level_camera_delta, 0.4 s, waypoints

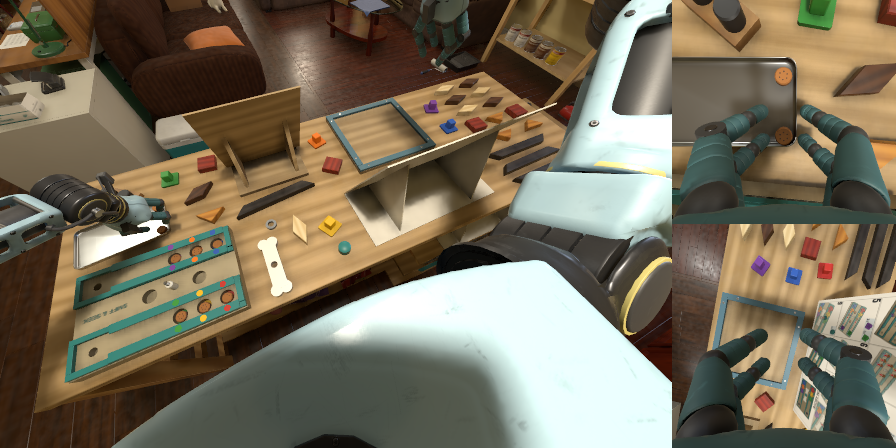R 239 266 615, 27 94 21, 61 0 -79, 32, tips 19 -24 131, 19 24 131, -19 24 131, -19 -24 131. L -483 510 295, -20 91 36, 88 1 48, 32, tips 19 24 131, 19 -24 131, -19 -24 131, -19 24 131. Base. Camera 558, 0 88 48, 100 0 0

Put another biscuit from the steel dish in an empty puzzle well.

R500500500500500500501t500500500i500500500m500500500r500500500 L497508498501501500499t500499499i500500500m500500500r500500500 B500500500
